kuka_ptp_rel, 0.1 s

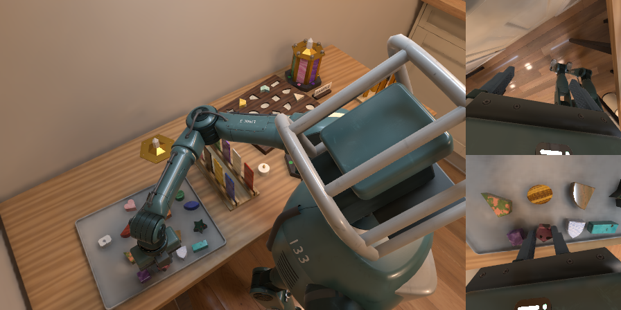R joints 75 20 -92 96 75 -85 126, 427 -27 26, 1 0 -100, -76 -65 -1, 31. L joints 5 104 9 127 110 -93 38, 311 362 233, 0 0 -100, 0 -100 0, 110. Torso joints 425. Base. Camera 208 296 922, 6 -62 -78, -99 -10 0

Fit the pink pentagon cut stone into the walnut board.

R: PTP_REL {A1 0.39, A2 0.15, A3 0.34, A4 0.41, A5 0.39, A6 -0.48, A7 0.14}
R: GRIP(0.0)
L: PTP_REL {A1 0.12, A2 -0.06, A3 -0.05, A4 0.06, A5 -0.01, A6 -0.06, A7 0.05}
